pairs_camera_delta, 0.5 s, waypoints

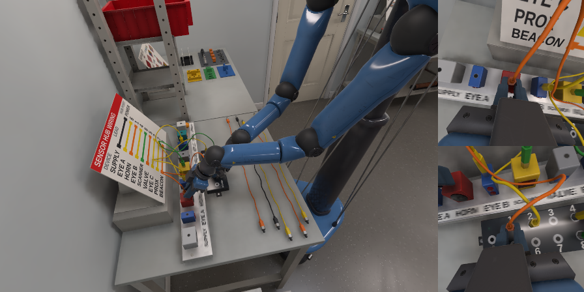R -28 121 955, -51 67 54, -17 -70 70, 16. L -125 186 839, -51 67 54, -17 -69 70, 16. Base. Camera 814, -7 -70 -71

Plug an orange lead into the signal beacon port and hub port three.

R: position x=+1 y=-1 z=-1 rotation rx=+0.0 ry=-0.3 rz=+0.2 grip=+12 | L: position x=+1 y=+0 z=+1 rotation rx=-0.1 ry=+0.1 rz=+0.1 grip=+12 | base forward=+0 left=+0 turn_left=+0.0
